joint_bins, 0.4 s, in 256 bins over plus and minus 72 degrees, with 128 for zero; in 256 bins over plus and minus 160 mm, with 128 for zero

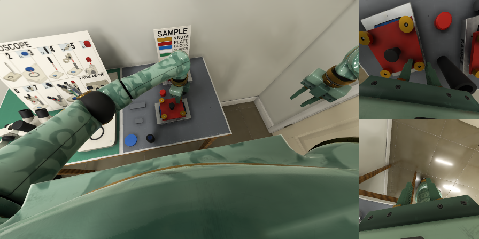R joints -21 59 36 107 109 -126 103, 301 -553 139, 1 0 -100, -87 -49 -1, 37. L joints 64 -6 -76 64 89 -110 -17, 460 -76 58, -1 -1 -100, 88 -48 0, 33. Torso joints 345. Base. Camera 121 -12 576, 39 -8 -92, -19 -98 0

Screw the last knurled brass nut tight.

128 128 128 128 128 128 128 85 127 127 129 127 127 127 213 76 128 128 128 128
